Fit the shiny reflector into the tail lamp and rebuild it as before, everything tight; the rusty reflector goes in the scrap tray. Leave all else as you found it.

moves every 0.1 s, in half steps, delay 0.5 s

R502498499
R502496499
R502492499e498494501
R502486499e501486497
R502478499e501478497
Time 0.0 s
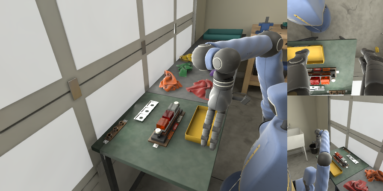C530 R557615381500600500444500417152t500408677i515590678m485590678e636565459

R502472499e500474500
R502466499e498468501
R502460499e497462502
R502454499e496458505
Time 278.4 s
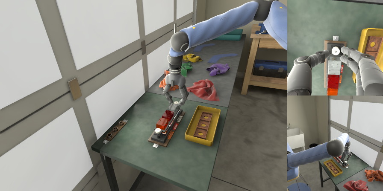C530 R534642468501600499588499453033t500472677i515527678m485527678e638527482

R543496570
R521500580
R477498561e478506498
R447496500e446494485
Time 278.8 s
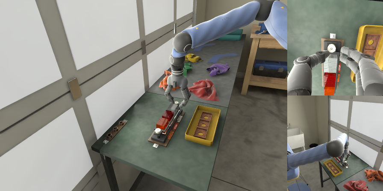C530 R535642466501600499588499453032t500472677i515527678m485526678e639527483

R446496441e443494484
R484496417e476496493
R521500431m500491499e514502504
R550498495m500496500e548510517
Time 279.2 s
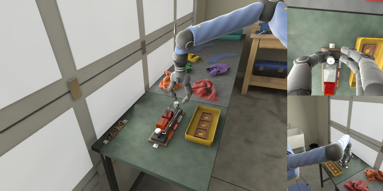C530 R540642478501600498588499453033t500471677i515527678m485527678e645530486

R554496555e557514521
R520498576e523512512
R476500559e479508500
R447498500e448500488
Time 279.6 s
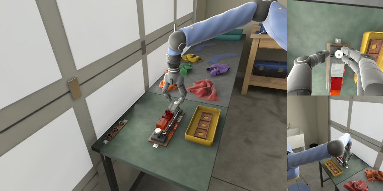C530 R532642471502600499588498453034t500472677i515527678m485530678e637528482

R449496441e446496485
R485494416
R520498429m500490498
R549498493m500496499
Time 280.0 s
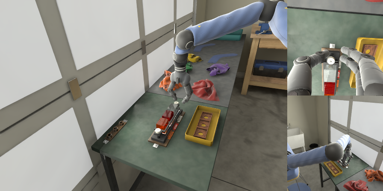C530 R540642478501600499588499453033t500471677i515527678m485526678e645529485

R554498555
R521500578e525512511
R477498561e478504498
R446494498e448498488
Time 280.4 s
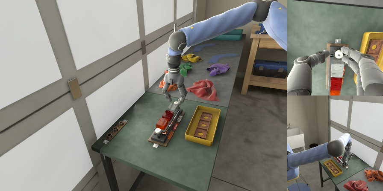C530 R532642471502600499588498453034t500472677i515527678m485530679e637528482

R449496441e446496485
R485496419m500501500e477496492
R520500429m500492499e514502504
R549500493e547508515
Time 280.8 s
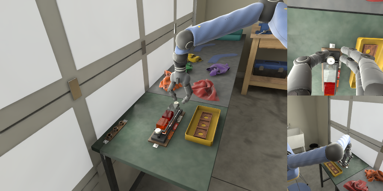C530 R540642478501600499588499453033t500471677i515527678m485526678e645530485

R553496553m500498500e557514521
R521498578e524514514
R477498561e479508500
R447498500m500501500e448500488
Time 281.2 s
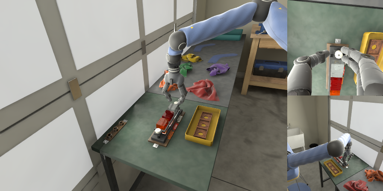C530 R533642471502600499588498453034t500472677i515527678m485530679e637528483

R448496440e444498486
R484494417e476498493
R519498428m500491499e514502504
R549498493m500496499e547508515
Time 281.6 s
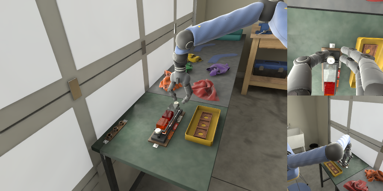C530 R540642478501600499588499453033t500471677i515527678m485526678e645529485

R554496555e557514521
R521500578e523514512
R475500562e479508500
R447496500e448500488
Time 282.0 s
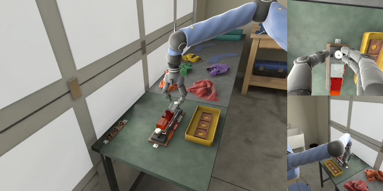C530 R533642471502600499588498453034t500472677i515527678m485530679e637528483

R448496444e444496486
R481496437
R503498452m500494500
R514500481m500496500
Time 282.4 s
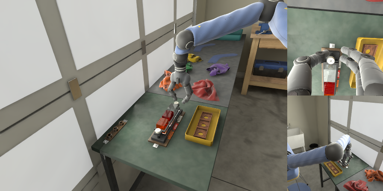C530 R540642478501600499588499453032t500471677i515527678m485526678e645530486

Rm500499500
hold
hold
R500480496
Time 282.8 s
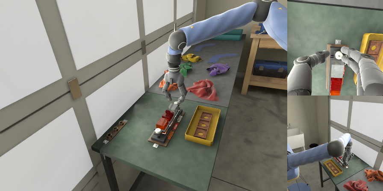C530 R532641473502600499588498453034t500472677i515527678m485529678e637528483

R500462496
R499448494
R494446485
R479452459e479474479
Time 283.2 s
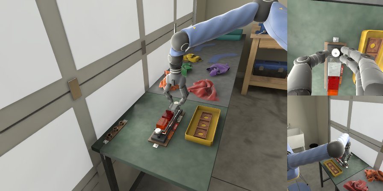C530 R534642471501600499588499453032t500472677i515527678m485526678e638529483

R464464431e461458462
R453474407e443452452
R446480395e436466455
R443486390e429484464
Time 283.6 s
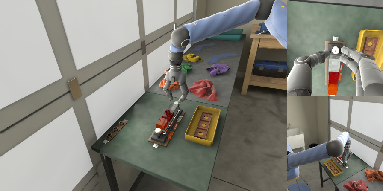C530 R534636471501600499588499453032t500472677i515527678m485526678e639526482

R441494391e428494465
R441500391e425500464
R443508390498502501500e423506465
R446516395e425512468
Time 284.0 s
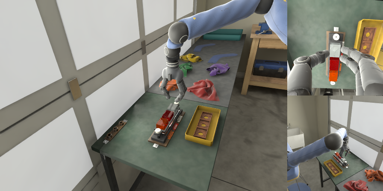C530 R527628458501600499588499453032t500472677i515527678m485526678e632517474

R453528407499500503500e430520473
R468540438e448526485
R483546466
R495542487
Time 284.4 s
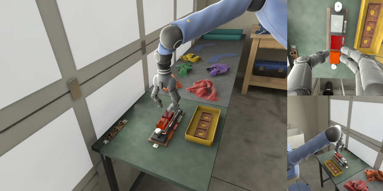C530 R514627435502600499588498453032t500472677i515527678m485526678e615514465

R500534496
R501522497
R501510497
R501504497
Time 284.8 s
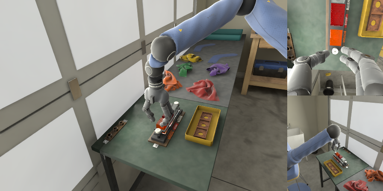C530 R504633416501600500588499452032t500472677i515527678m485526678e601516458

hold
hold
hold
R488500500
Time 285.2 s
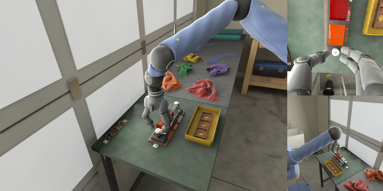C530 R503641415501600499588499452032t500472677i515527678m485526678e598521460

R475502496502498499500
R463502466
R464500435500500500500e451502461
R503500443i500493499
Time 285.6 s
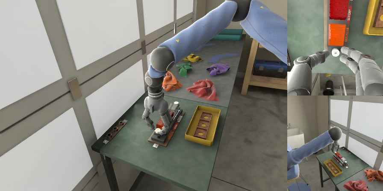C530 R503641415500600499588499452032t500472677i515527678m485526678e598521460

R551498481i500496499
R571494536
R553494567
R496498550
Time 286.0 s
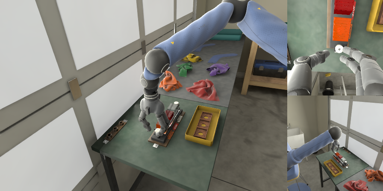C530 R498642411501600499588498453035t500472677i515532679m485526678e593522457

R450506514t500505499e460510477
R431504463e432504451
R450498432
R501496440
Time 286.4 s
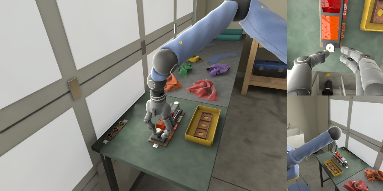C530 R506641411500600499588500453035t500468677i515526678m485526678e597521459

R553498480
R571494536i500499500
R554494568
R496498550e511504512
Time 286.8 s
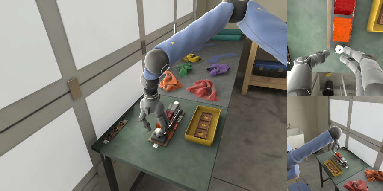C530 R498642411502600499588498453035t500472676i515533679m485526678e593522457

R449508515
R430506461
R450498432
R501494440
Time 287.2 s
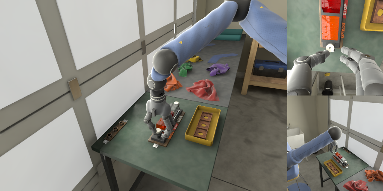C530 R506641410500600499588500453034t500470677i515527678m485526678e597521459

R554496481i500496499
R571496533e561496544
R553496567e560498542
R496498550
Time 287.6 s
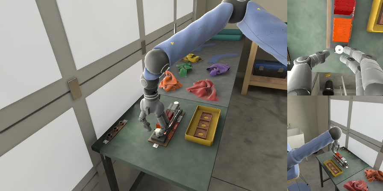C530 R498642411502600499588498453035t500472676i515533679m485526678e593522457

R450508517
R431506463
R450498432
R502494442
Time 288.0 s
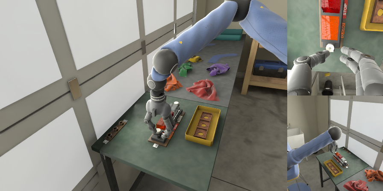C530 R506641410500600499588500453033t500471676i515527678m485526678e597521459

R554496481e529492518
R570494534
R556496567
R510498547
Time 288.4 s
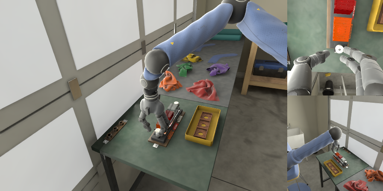C530 R498642411501600498588498453035t500472676i515533679m485526678e593523457

R476506518t500500501
R469504497
Rt500499501
hold
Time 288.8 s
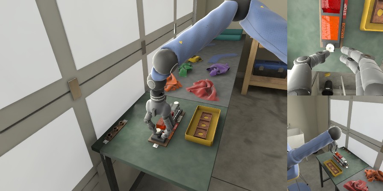C530 R506641410500600499588500453033t500471676i515527678m485526678e597521459

hold
hold
R498498497
hold
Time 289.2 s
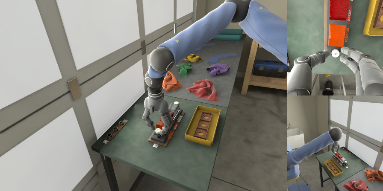C530 R503642415501600499588498453032t500472677i515526678m485526678e597522461

hold
R501482497t500494500i500506500m500506500
R501462497
R501434497e514466483
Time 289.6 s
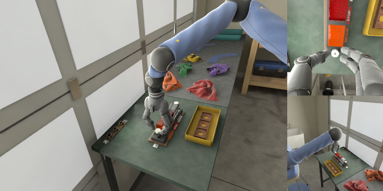C530 R504642415501600499588499453032t500472677i515526678m485526678e598522461

R501414497e520454478
R501408497m500501500
R501418497
R500440496e511460471
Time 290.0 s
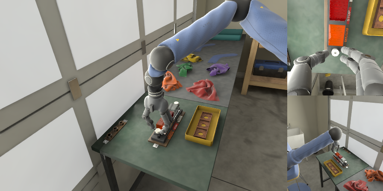C530 R504639415501600499588499453037t500469677i515529678m485529678e598521460

R499460498e509454463
R501474497e506470474
R501482497
hold
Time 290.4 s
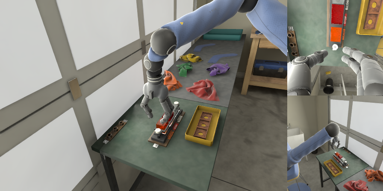C530 R504622415501600499588499453044t500466677i515532678m485532678e602512456

hold
hold
hold
hold
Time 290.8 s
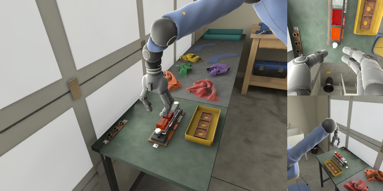C530 R504614415501600499588499453044t500466677i515532678m485532678e605504450

hold
hold
hold
hold
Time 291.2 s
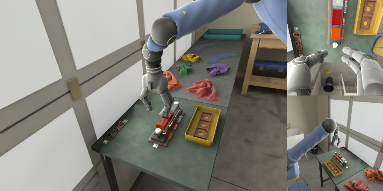C530 R504614415501600499588499453044t500466677i515532678m485532678e606503450

hold
hold
hold
hold
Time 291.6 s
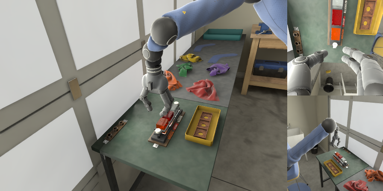C530 R504614415501600499588499453044t500466677i515532678m485532678e606503450

hold
hold
hold
hold
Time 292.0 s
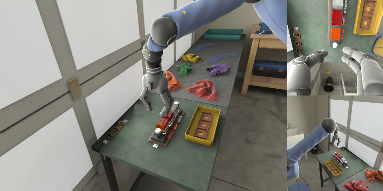C530 R504614415501600499588499453044t500466677i515532678m485532678e606503450

done
